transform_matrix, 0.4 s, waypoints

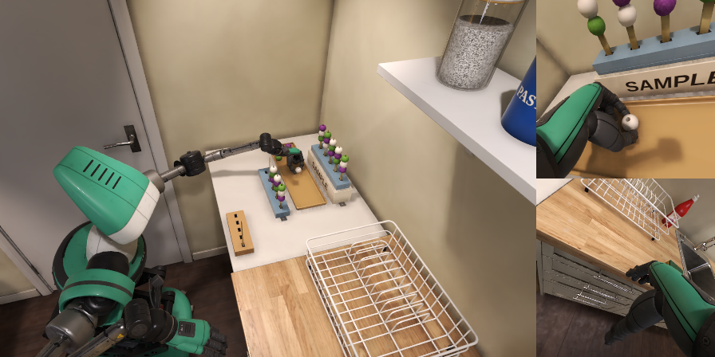R 400 -356 93, 0 0 -100, 100 0 0, 96, tips 15 -12 123, 21 106 124, 4 106 125, -13 107 122, -28 104 102. L 783 423 -7, 29 -21 -93, -81 -57 -12, 14, tips 16 -24 124, 16 -63 125, 6 -43 73, -10 -40 65, -21 -39 59. Base. Camera 541 -723 988, 7 74 -67, 100 -9 0
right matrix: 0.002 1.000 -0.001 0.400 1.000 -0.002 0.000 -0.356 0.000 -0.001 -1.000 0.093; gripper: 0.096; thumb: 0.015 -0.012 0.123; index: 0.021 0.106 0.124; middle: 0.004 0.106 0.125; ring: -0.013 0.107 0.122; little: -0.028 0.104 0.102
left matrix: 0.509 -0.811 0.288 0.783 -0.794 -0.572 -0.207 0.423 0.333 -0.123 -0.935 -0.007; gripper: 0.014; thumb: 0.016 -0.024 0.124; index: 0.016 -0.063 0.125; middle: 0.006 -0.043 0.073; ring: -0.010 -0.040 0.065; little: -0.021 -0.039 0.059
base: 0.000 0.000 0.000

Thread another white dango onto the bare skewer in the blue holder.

left matrix: 0.509 -0.811 0.289 0.782 -0.794 -0.572 -0.206 0.422 0.333 -0.124 -0.935 0.016; gripper: 0.000; thumb: 0.015 -0.030 0.123; index: 0.016 -0.058 0.124; middle: 0.006 -0.043 0.069; ring: -0.010 -0.040 0.061; little: -0.021 -0.039 0.054
